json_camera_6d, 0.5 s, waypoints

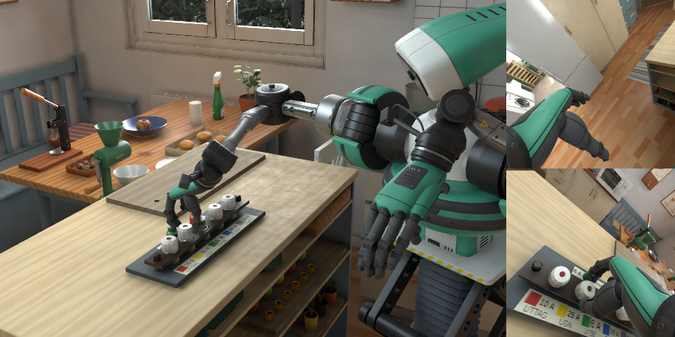R -164 138 1440, 3 92 39, -83 -19 52, 43, tips 15 17 124, 24 76 125, 6 75 125, -10 40 66, -22 39 59. L 204 121 882, 2 93 38, 77 -26 59, 96, tips 15 12 123, 21 -106 124, 4 -106 125, -13 -107 122, -28 -104 102. Base. Camera 747, -2 -93 -38
{"right": {"position": [-0.164, 0.138, 1.440], "rotation": [-0.554, 0.335, -0.762, -0.832, -0.192, 0.520], "gripper": 0.043, "thumb": [0.015, 0.017, 0.124], "index": [0.024, 0.076, 0.125], "middle": [0.006, 0.075, 0.125], "ring": [-0.010, 0.040, 0.066], "little": [-0.022, 0.039, 0.059]}, "left": {"position": [0.204, 0.121, 0.882], "rotation": [-0.639, -0.279, 0.716, 0.768, -0.258, 0.586], "gripper": 0.096, "thumb": [0.015, 0.012, 0.123], "index": [0.021, -0.106, 0.124], "middle": [0.004, -0.106, 0.125], "ring": [-0.013, -0.107, 0.122], "little": [-0.028, -0.104, 0.102]}, "base": [0.000, 0.000, 0.000]}

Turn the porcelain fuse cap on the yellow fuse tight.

{"right": {"position": [-0.163, 0.142, 1.442], "rotation": [0.246, 0.365, -0.898, -0.969, 0.110, -0.221], "gripper": 0.044, "thumb": [0.015, 0.017, 0.124], "index": [0.024, 0.076, 0.125], "middle": [0.006, 0.075, 0.125], "ring": [-0.010, 0.040, 0.066], "little": [-0.021, 0.039, 0.059]}, "left": {"position": [0.204, 0.121, 0.882], "rotation": [-0.640, -0.278, 0.717, 0.768, -0.257, 0.586], "gripper": 0.096, "thumb": [0.015, 0.012, 0.123], "index": [0.021, -0.106, 0.124], "middle": [0.004, -0.106, 0.125], "ring": [-0.013, -0.107, 0.122], "little": [-0.028, -0.104, 0.102]}, "base": [0.000, 0.000, 0.000]}
